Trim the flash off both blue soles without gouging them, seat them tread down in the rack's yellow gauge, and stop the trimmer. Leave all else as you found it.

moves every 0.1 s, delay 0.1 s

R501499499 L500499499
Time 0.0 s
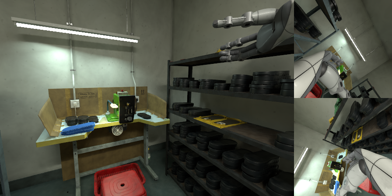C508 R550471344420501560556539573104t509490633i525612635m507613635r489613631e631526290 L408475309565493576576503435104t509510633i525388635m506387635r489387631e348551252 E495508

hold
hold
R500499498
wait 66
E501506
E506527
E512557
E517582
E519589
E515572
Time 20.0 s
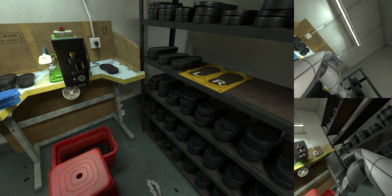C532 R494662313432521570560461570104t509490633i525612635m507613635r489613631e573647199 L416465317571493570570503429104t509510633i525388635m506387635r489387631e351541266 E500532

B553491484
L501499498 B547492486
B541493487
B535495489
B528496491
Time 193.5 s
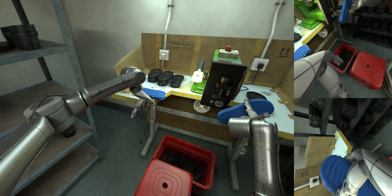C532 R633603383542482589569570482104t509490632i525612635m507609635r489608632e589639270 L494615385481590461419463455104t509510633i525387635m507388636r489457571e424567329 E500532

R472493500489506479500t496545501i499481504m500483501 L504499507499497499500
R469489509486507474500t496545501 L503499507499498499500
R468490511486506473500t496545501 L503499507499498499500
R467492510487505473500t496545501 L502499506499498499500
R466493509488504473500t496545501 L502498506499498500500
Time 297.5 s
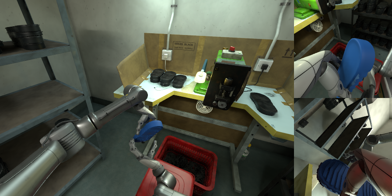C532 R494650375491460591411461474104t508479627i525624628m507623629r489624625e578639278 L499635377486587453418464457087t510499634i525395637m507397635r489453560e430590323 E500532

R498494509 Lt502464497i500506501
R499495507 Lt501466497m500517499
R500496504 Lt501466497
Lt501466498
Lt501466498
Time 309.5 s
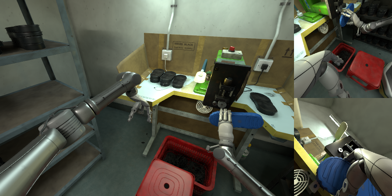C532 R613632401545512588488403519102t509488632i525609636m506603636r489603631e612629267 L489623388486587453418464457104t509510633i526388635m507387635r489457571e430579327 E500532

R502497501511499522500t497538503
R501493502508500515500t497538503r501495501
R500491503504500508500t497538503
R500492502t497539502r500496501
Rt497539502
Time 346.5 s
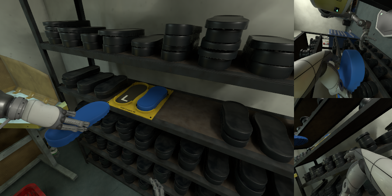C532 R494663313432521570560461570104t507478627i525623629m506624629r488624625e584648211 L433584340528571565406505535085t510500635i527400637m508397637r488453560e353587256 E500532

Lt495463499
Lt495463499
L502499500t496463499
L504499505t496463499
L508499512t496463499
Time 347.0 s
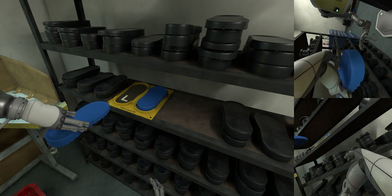C532 R494663313432521570560461570104t507478627i525623629m506624629r488624625e584648211 L433584340528571565406505535085t510500635i527400637m508397637r488453560e353587256 E500532

L514499523501500499500t496463499
L520500533t496463499
L525501542501501499500t496463499
L528501549501501499500t496463499
L530501551501500498500t496463499
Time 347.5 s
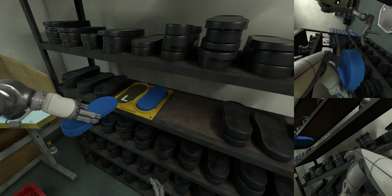C532 R494663314432521570560461570104t507478627i525623629m506624629r488624625e583648211 L441585354529570565407506536085t510500635i527400637m508397637r488453560e358588271 E500532

L531501552502500498500t496463499
L531501552t496463499
L531501552502500499500t496463499
L530501552502500498500t496463499
L530501552t496463499
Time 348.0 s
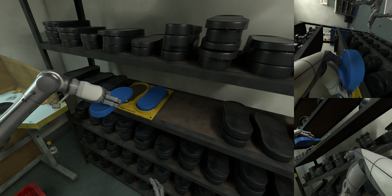C532 R494663313432521570560461570104t507478627i525623629m506624629r488624625e583648210 L456586382532569565407508537085t510500635i527400637m508397637r488453560e375590296 E500532

L530501552501500499500t496463499
L529501549t496463499
L525501543t496463499
L520500535t496463499
L514499524t496463499
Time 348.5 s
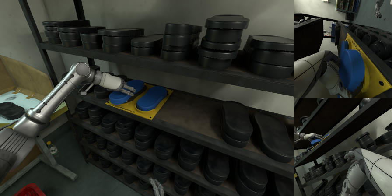C532 R494663313432521570560462570104t507478627i525623629m506624629r488624625e583648210 L470588408533568565408509537085t510500635i527400637m508397637r488453560e396585314 E500532

L509499513t496463499
L503499505t496463499
Lt496463499
L500498499501500500500t496463499
Lt496463499
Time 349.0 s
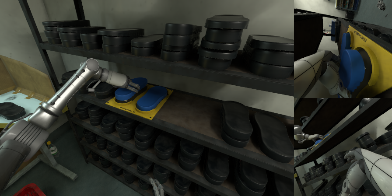C532 R494662313432521570560461570104t507478627i525623629m506624629r488624625e583648210 L474588415533568565408509537085t510500635i527400637m508397637r488453560e403583319 E500532

Lt496463499
Lt496463499
Lt496463499
Lt496463499
Lt496463499
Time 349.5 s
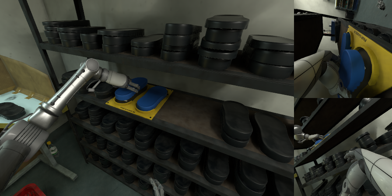C532 R494662313432521570560461570104t507478627i525623629m506624629r488624625e583648210 L474588415533568566408509537085t510500635i527400637m508397637r488453560e403583319 E500532

Lt496463499
Lt496463499
Lt496463499
Lt496463499
L501500498t496463499
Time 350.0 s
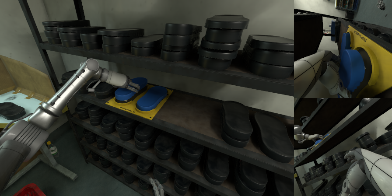C532 R494662313432521570560461570104t507478627i525623629m506624629r488624625e583648210 L474588415533568566408509537085t510500635i527400637m508397637r488453560e403583319 E500532

L501501498501499499500t496463499
L501503498t496463499
L500504499t497463499
L500505499t497463499
L500505498t497463499
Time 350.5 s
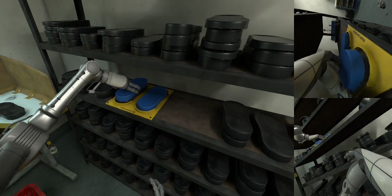C532 R494662313432521570560461570104t507478627i525623629m506624629r488624625e583648210 L474590415533567567407509536085t510500635i527400637m508397637r488453560e403584318 E500532

L500504497t497463499
L500504497499500500500t497463499
L500503498498500501500t497463499
L500504498497500502500t497463499
L500503499497500502500t497463499
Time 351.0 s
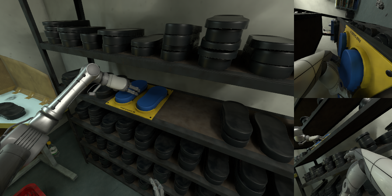C532 R494662313432521570560461570104t507478627i525623629m506624629r488624625e583648210 L474593415533568565407510536085t510500635i527400637m508397637r488453560e403586317 E500532

L500503499t497463499
L500503499499500500500t497463499
Lt497463499
Lt497463499
Lt497463499
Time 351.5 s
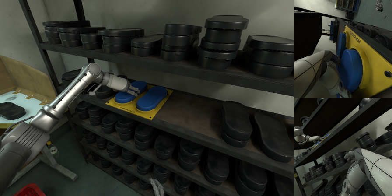C532 R494663313432521570560461570104t507478627i525623629m506624629r488624625e583648211 L473594415532570563407509536085t510500635i527400637m508397637r488453560e403585318 E500532

Lt497463499
Lt497463499
Lt497463499
Lt497463499
Lt497463499
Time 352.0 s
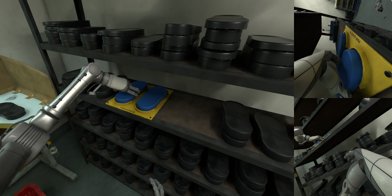C532 R494663313432521570560461570104t507478627i525623629m506624629r488624625e583648211 L473594415532570564407509536085t510500635i527400637m508397637r488453560e403585318 E500532

Lt497463499
Lt497463499
Lt497463499
Lt497463499
Lt497463499
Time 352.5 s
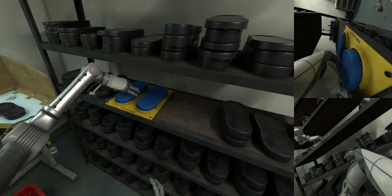C532 R494662313432521570560461570104t507478627i525623629m506624629r488624625e583648211 L473594415532570564407509536085t510500635i527400637m508397637r488453560e403585318 E500532

L500501499t497463499
L500498499t497463499
L501494500t497463499
L501488500501500499500t497463499
L501485499502500498500t497463499
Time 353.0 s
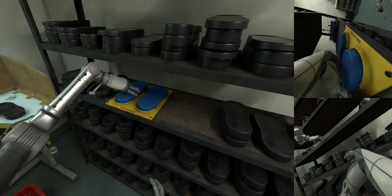C532 R494662313432521570560461570104t507478627i525623629m506624629r488624625e583648210 L473593414532571563407509536085t510500635i527400637m508397637r488453560e403584318 E500532

L501486499t497463499
L500491499t497463499
L500495499501500500500t497463499
Lt497463499
Lt497463499
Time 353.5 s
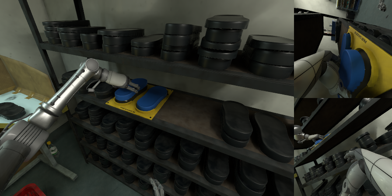C532 R494662313432521570560461570104t507478627i525623629m506624629r488624625e583648210 L473589415533569564407510536085t510500635i527400637m508397637r488453560e403583319 E500532

Lt497463499
Lt497463499
Lt497463500
Lt497463500
Lt497463499
